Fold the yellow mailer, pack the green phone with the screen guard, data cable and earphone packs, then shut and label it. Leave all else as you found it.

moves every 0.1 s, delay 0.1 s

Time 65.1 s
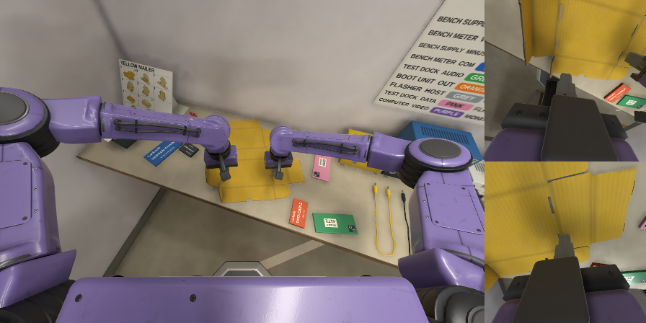C556 R533664345504600501600496506000e592579302 L484642331506600501600494505000e408551305 E500556

R542498471 L503559499499500504500e522528514
R537498473499500497500 L501555502499500503500e522530512
R524498481 L500536502500500502500e513521507
R511499490
L500503501
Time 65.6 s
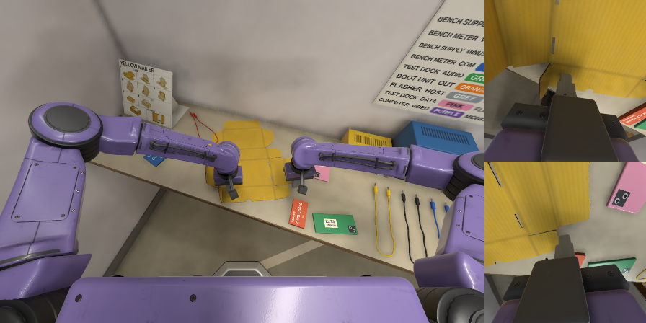C556 R549663333508600501600492506000e608576290 L485665330500600500600500505000e418563310 E500556

R500500500
hold
L500500500
hold
R500506500 L500504499
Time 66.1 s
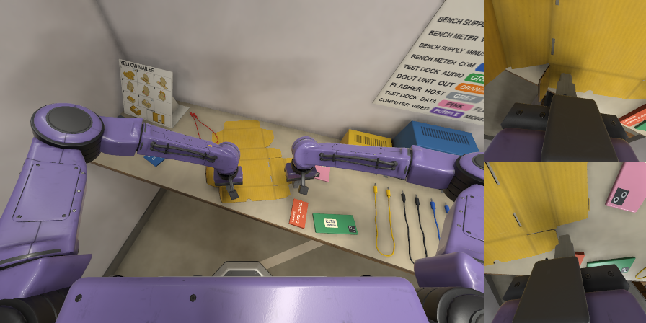C556 R549663333508600500600492506000e608575290 L485665330500600500600500505000e418563310 E500556

R501518500 L501512500
R501524499e495513503 L501518500
R500521499e496513502 L501518500
R495512500 L500513500
R490504499 L500507499
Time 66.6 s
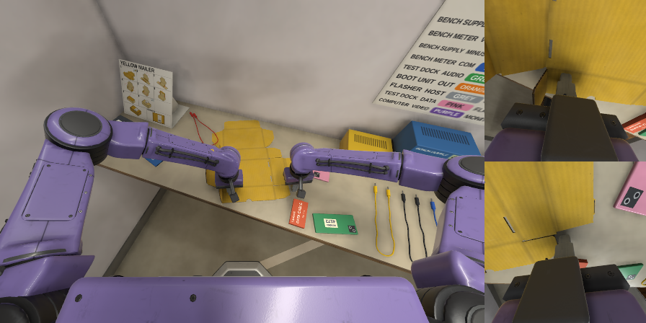C556 R549671333508600500599492505000e607579291 L486670330500600500600500505000e420566310 E500556

R488499499
R492494500
R495488501
R494483501500500502500
R491481501500500504500
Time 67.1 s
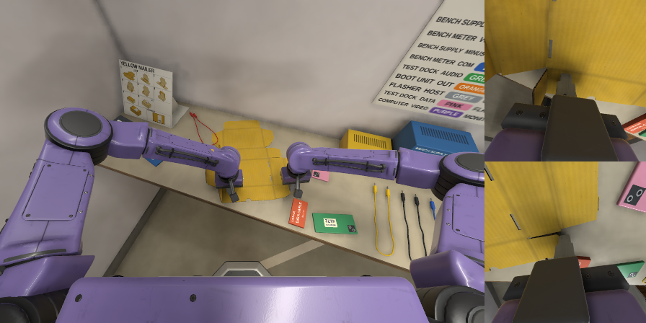C556 R546668333509600500599491505000e605578293 L485670330500600501600500505000e420566311 E500556

R487479500500500507500
R481479500499500509500e506497495
R474481499499500510500
R468488499499500510500
R464497499500500508500
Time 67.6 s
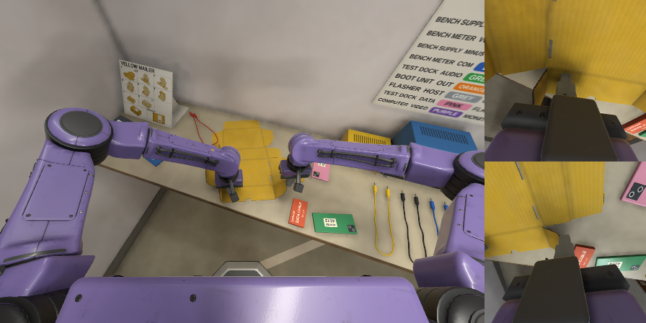C556 R540658333499600500600501505000e607575291 L485670331500600501600500505000e420566311 E500556

R464504499500501506500
R466509499500500505500e484510512
R471515499
R476521500500500500500
R483524500500500497500
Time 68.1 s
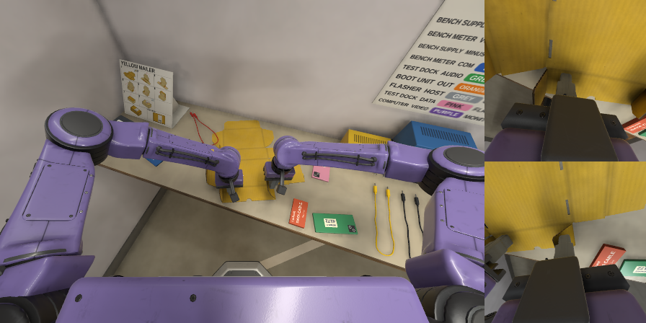C556 R523663332491600500599509505000e599579298 L486670330500600501600500505000e420566311 E500556

R490525500500500497500
R495519500500500498500
R499511500
R504500509500500499500e500501500
R511488523500500497500e500495501
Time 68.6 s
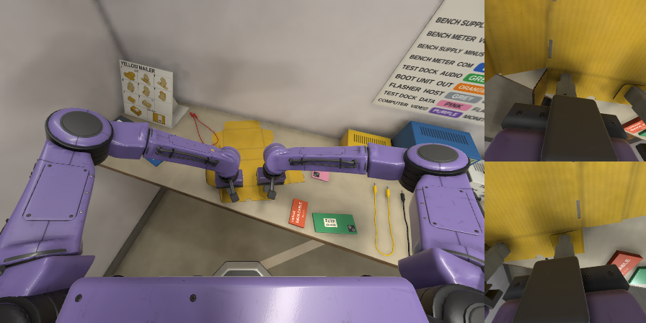C556 R521669332494600500600506505000e594582301 L486671331500600501600500505000e420566312 E500556

R520483540500500496500e499491502 L500500505
R524485549500500496500e496493503 L499487514
R527493552500500496500e491499505 L498481529
R529497551501500495500e488502506 L497484541
R531498550501500495500e487503506 L497494548
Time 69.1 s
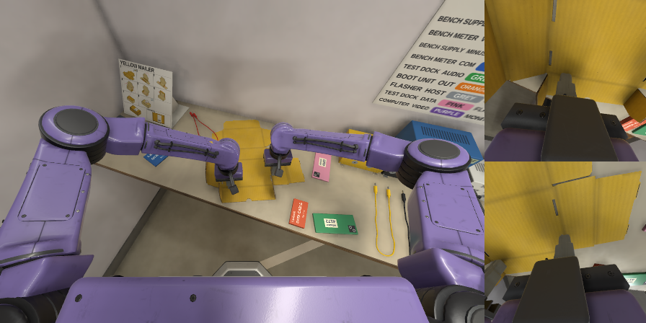C556 R532664353501600499600499505000e591580302 L485665339500600500600500505000e420565310 E500556

R532498550501500495500e484504507 L497499551
R531499550501500496500e481506508 L497500552
R530499547501500496500 L497500553
R523499536501500497500 L497500551
R513499519 L497500548
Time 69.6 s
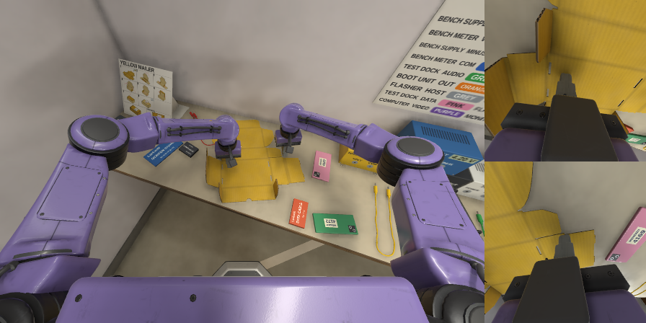C556 R545663373507600500600493505000e584581305 L484665361500600499600500505000e426572311 E500556

R504507506 L498504536
R501519501501500499500 L499512520
R500524500 L500517507
R497520500 L500518501e504516498
R494512500 L500513500e502511498
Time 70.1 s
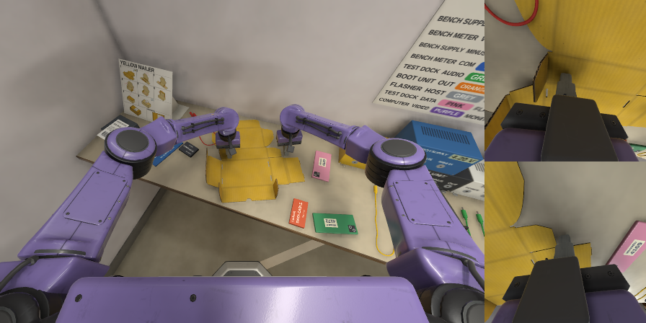C556 R547669376508600500600492505000e579584306 L483669373500600499600500505000e436580312 E500556

R490505499 L500507500
R489500499
R491494500e501499500
R495488501
R494484501500500502500
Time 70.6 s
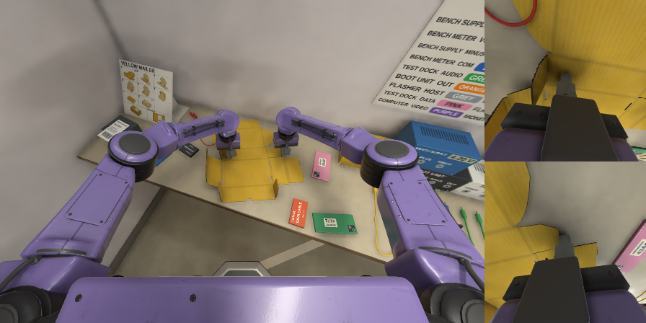C556 R544669376509600501599491505000e577585307 L483670373500600500600500505000e437582312 E500556

R491482501499500504500
R488480501499500507500
R482480501499500509500
R475482500499500510500
R468488499499500509500e497500501
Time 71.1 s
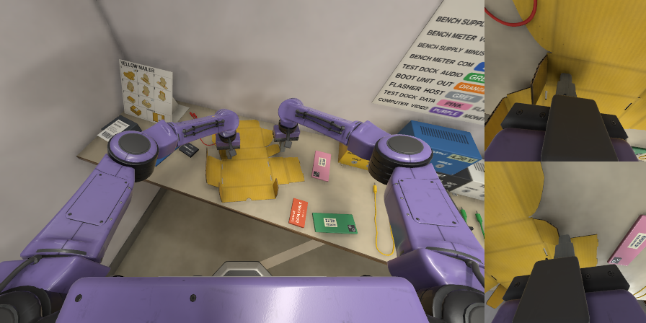C556 R539659376500600500600500505000e580581307 L483670374500600500600500506000e437583312 E500556

R462496499499500508500e490504502 L500507499
R462505499500500506500e486507503
R466509499500500505500e484508503
R471515499
R476521500500500500500
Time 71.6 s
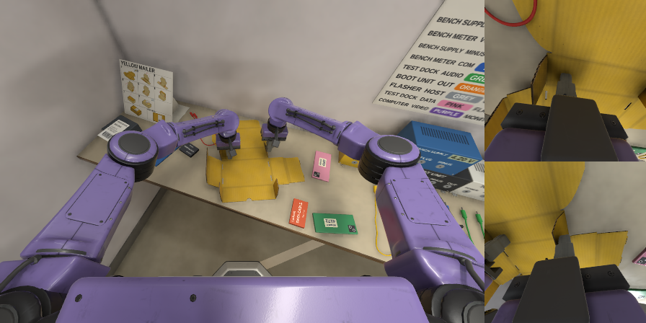C556 R525660375491600500599509505000e576583308 L484670373500600500600500506000e437583312 E500556

R482526500500500497500
R489525500500500496500
R495520500
R499511501
R505500494500500499500
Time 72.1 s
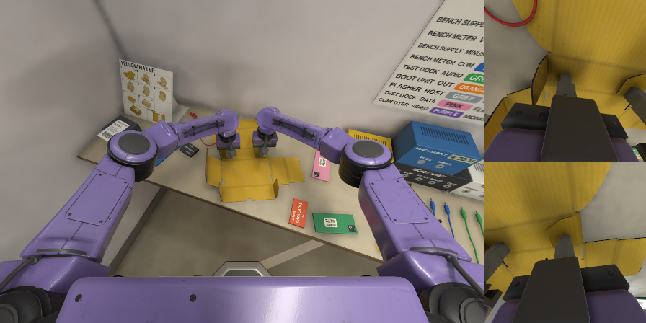C556 R518669375494600500600506505000e565588309 L483670374500600501600500506000e437583312 E500556

R514488480500500497500e535487497
R528483468500500496500e554481492 L500500495
R542485466500500496500e558482487 L500487487
R553493472499500496500e553486483 L502481474
R558496479499500495500e547489480 L502483462
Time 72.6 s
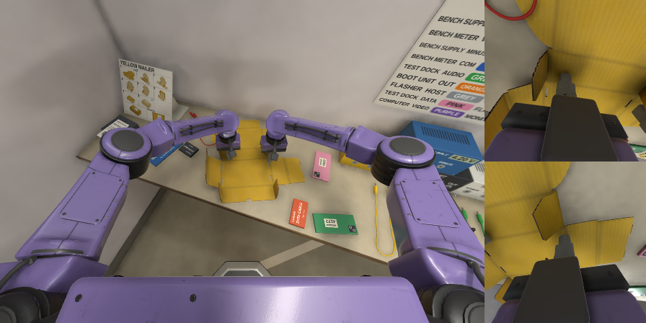C556 R532664362500600501600500505000e586581304 L484666368500600500600500505000e431577312 E500556

R561497485500500495500e541492480 L502493454
R562498488500500495500e538493478 L502498454
R562499490499500495500e533494479 L502500464
R559499492499500496500e530495478 L501500480
R545499494500500497500e522497483
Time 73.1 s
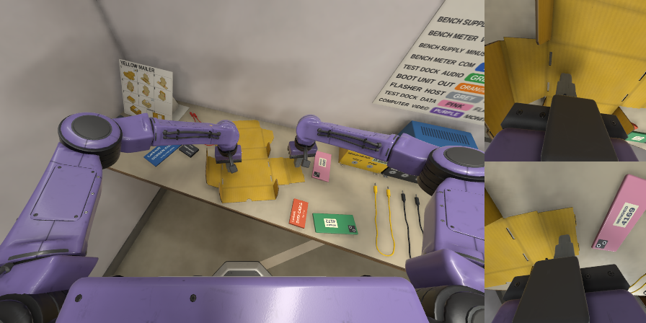C556 R560663357507600501600493505000e604578294 L484664352500600501600500505000e423569311 E500556

R524500496500500498500
R508500498 L500501499
hold
hold
hold
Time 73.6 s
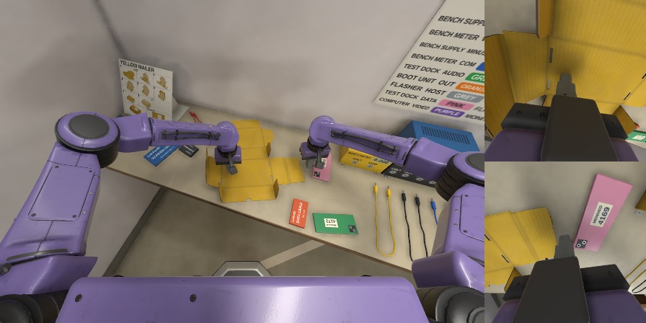C556 R567663355509600501599491505000e607577291 L485665351500600500600500505000e423569311 E500556

R500512501 L500508500
R499523502 L499516500
R498525502 L499519500
R495517501 L499516500
R492508499 L500509500
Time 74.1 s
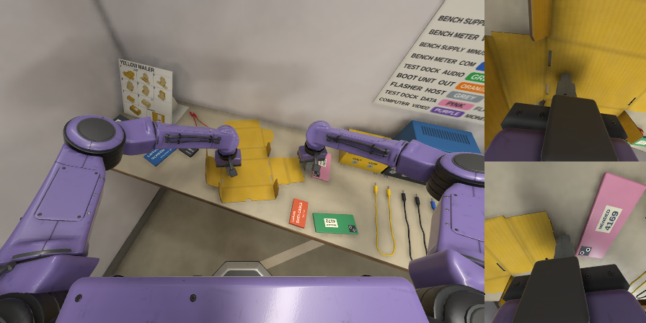C556 R566670356509600500599491505000e605579293 L484670351500600500600500505000e424571311 E500556

R488502498 L500507499
R489498499
R492493501e500500500
R494488501500499502500
R493486501500499503500
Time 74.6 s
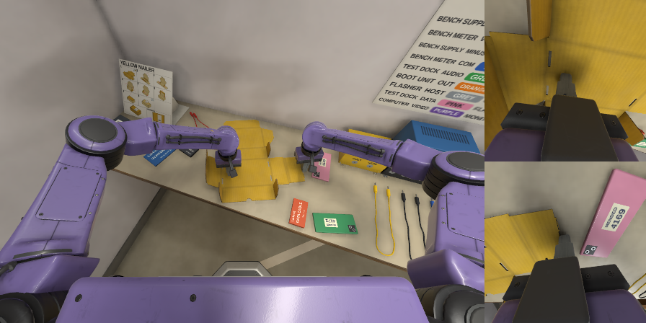C556 R563669356510600501599490505000e603580294 L484670352500600500600500505000e424572312 E500556

R492485501499500505500
R490485501499500506500
R489484501499500508500
R486485500500500510500
R483486500500500513500
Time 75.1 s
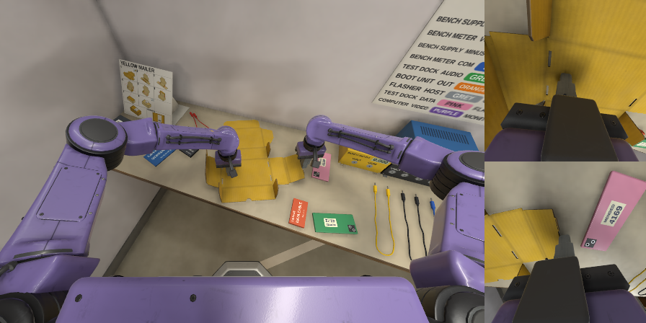C556 R561662356502600500600498506000e605578293 L484670352500600501600500505000e424572312 E500556

R480488500499500514500
R478493500499500512500
R477499499499500508500e499506500
R475506499
R476507499500500501500
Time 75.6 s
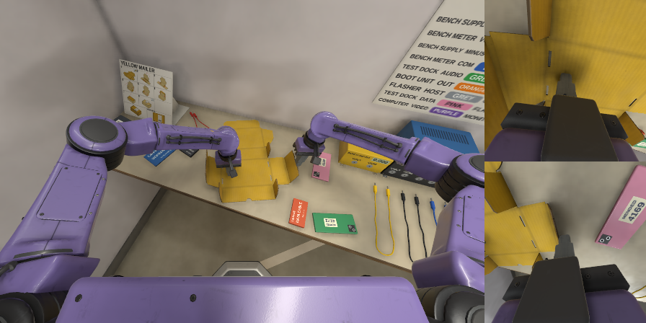C556 R553658355486599499599514506000e607578291 L484670352500600501600500505000e424572312 E500556

R479499500
R481489500500500501500
R481483500499500503500
R478482500
R473485499500500502500e492496507
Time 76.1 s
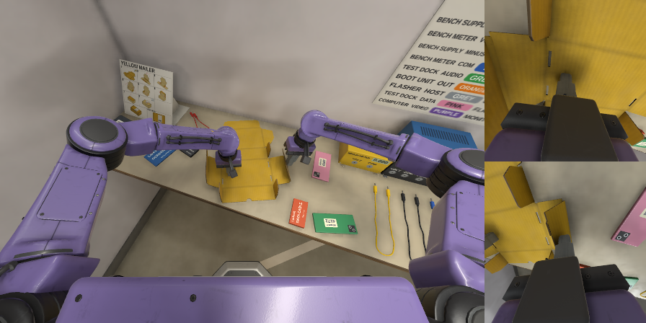C556 R542654355483599499598517506000e604577295 L484670352500600501600500505000e424572312 E500556

R470489499e488499509
R468495499 Le500505500
R468500499
R469507499
R471510499
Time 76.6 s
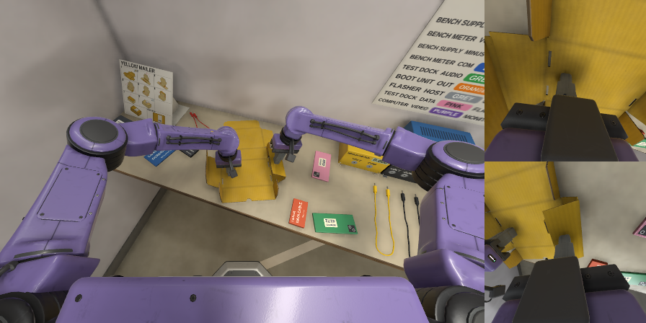C556 R528652354483599499598517506000e597577300 L484670352500600501600500505000e424573312 E500556

R473514499500500502500
R477516499
R485513500499500502500
R494505500
R505492501500500500500
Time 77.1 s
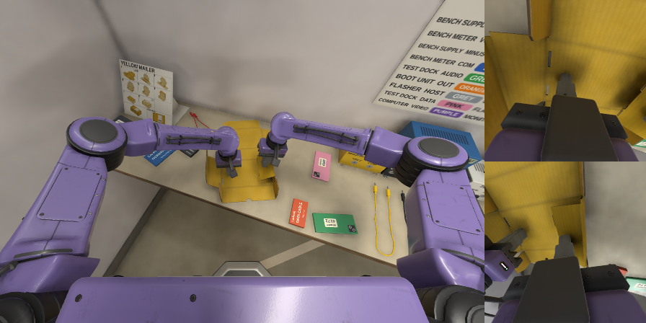C556 R519657353481598499598519506000e591579303 L484670352500600501600500505000e424573312 E500556

R513481502500500498500
R519473503500500497500e514486493
R520469502500500497500e514484493
R515465500500500497500e511481493
R510463493500500495500e508479495 L501504501500499499500
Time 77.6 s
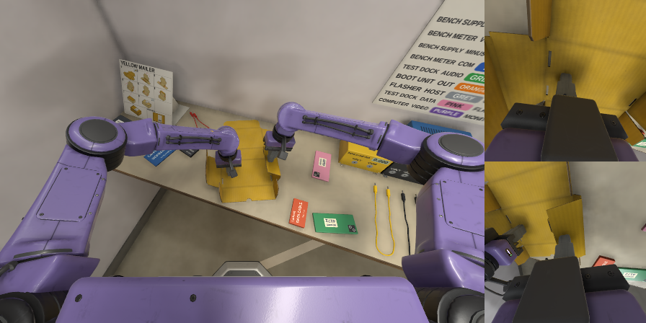C556 R525644353485599500599515506000e596572300 L484670352500600501600500505000e424572312 E500556

R507475475500500494500e513482491 L508488512500499493500
R508491456500500494500e518486487 L519471523501500485500
R509503443500500494500e521490484 L534463530501500480500
R509506439500500494500e520492484 L546468527502500478500
R509511439500500493500e516498487 L556486520502500477500
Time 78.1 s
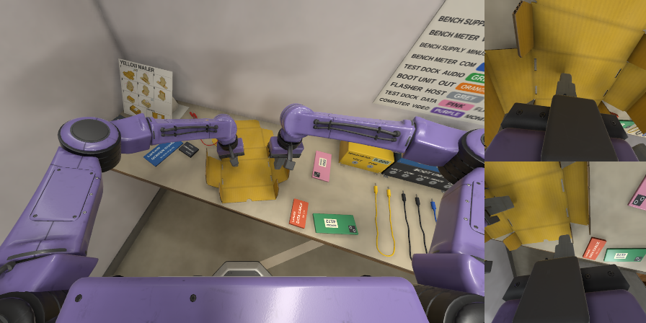C556 R529639334494600501600506506000e604565294 L495659360522598501597478506000e423573311 E500556

R509518445499500493500e511502491 L561501515502500477500
R506532460e505510497 L559514509502500479500
R503540476e500517501 L552517506502499481500
R501531489 L533513503501499488500
L515507501501500494500
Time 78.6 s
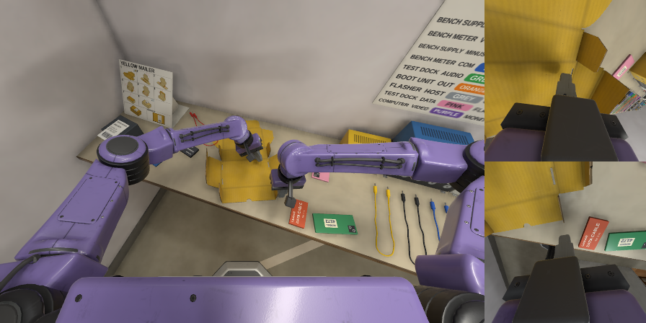C556 R531652317500600499600500506000e606570292 L519663364550587502587450505000e433587310 E500556

R500502499 L503500500501500498500
hold
hold
R501511500500499500500 L500510500
R501521501 L500518500500499500500
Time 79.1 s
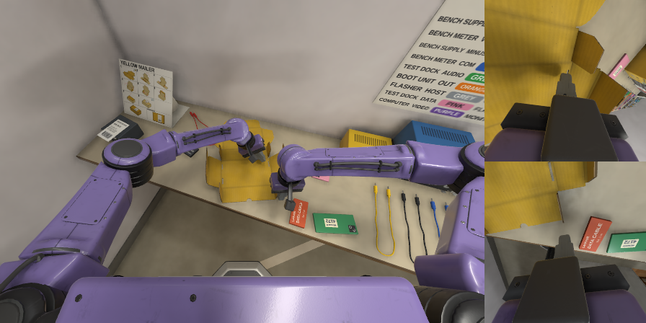C556 R531653317500600500600500506000e606570292 L520663365551586503586449505000e433587311 E500556

R500526502 L500521499
R500523503 L499516500
R499515506e497511502
R499506509
R499497512
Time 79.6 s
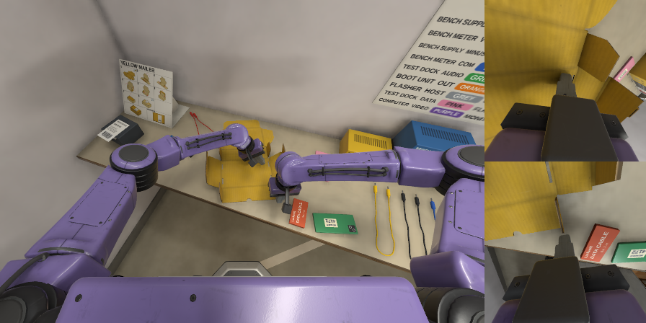C556 R531663319500600500600500506000e604576294 L520669365552585504585448505000e435591310 E500556

R499491512
R499487513
R499485516 L500505499
R499486520
R499487522
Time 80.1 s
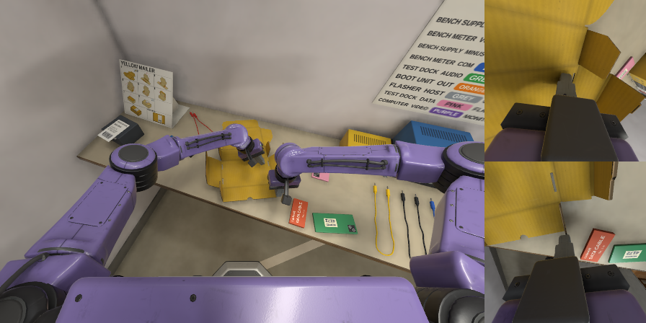C556 R530657325500600499600500507000e603573295 L520669365552585504585448506000e435591310 E500556

R499490524
R499493525e494499506
R499497527e492502505
R499500527e491504506
R499504528e488505508
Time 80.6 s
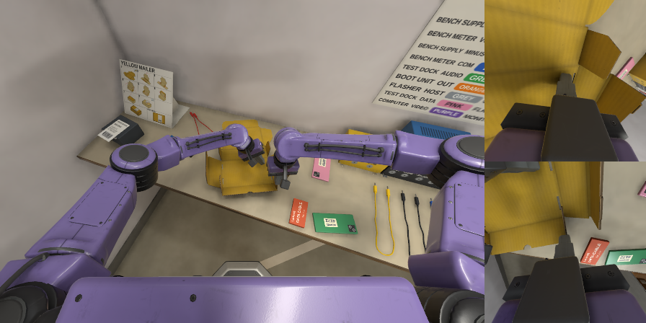C556 R530653335500600499600500506000e600572298 L520669365552586504585448506000e435591310 E500556

R499507528e489506507
R499509527
R500510525
R500510523
R500506521
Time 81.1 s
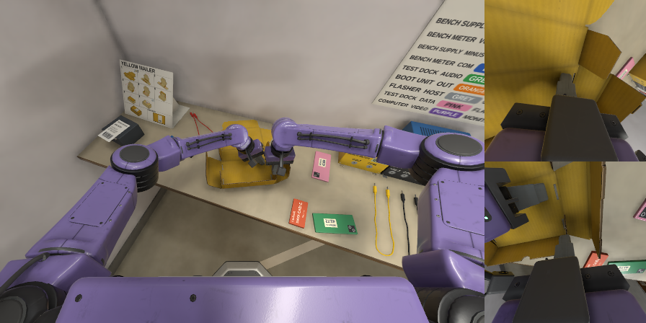C556 R529656346500600499600500506000e594574301 L520670365552585504585448506000e435591310 E500556

R500488520502500500500
R500470522503500500500e498490502 L500503498
R498469534504500500500 L500493491503499498500
R496480547504500500500 L499482482506497496500e468481503
R495492556504500500500 L500481470507495495500e466474503
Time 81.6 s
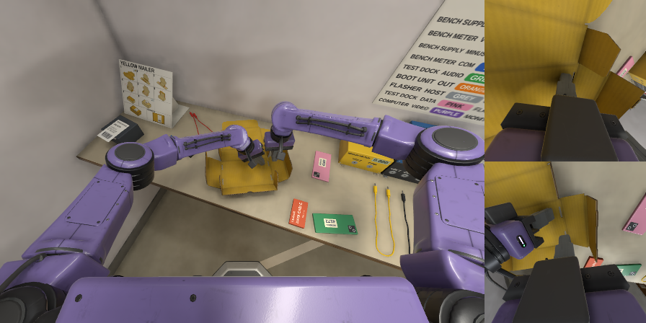C556 R528647357500600503600500506000e591571302 L520668363553585507585447505000e433590310 E500556

R494498557 L501489462507495495500e473471501
R495500556503500500500 L503497458507495495500e486468502
R496501555504500501500 L504499459506496495500e491474501
R497511547505500501500 L503500469504498496500e495483500
R497523536505500500500 L502500484
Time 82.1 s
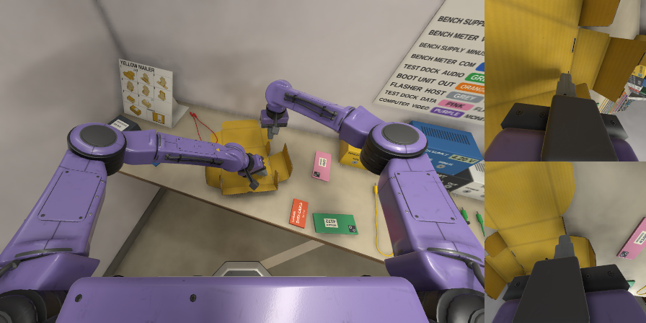C556 R527646383499600507600500506000e573575309 L521663346558579520580440505000e422576311 E500556

R497523522
hold
hold
R501501500
hold
